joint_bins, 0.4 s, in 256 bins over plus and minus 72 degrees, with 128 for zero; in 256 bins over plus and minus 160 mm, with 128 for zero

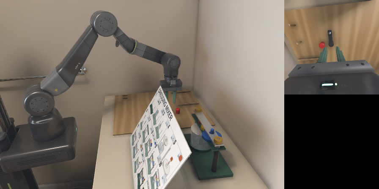R joints -10 55 61 0 64 108, 687 47 89, 0 0 -100, -99 14 0, 29. Torso joints 531. Base. Camera 333 -893 632, 19 88 -44, 97 -23 -5

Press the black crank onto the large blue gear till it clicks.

128 130 129 128 125 128 67 128 128 128 128
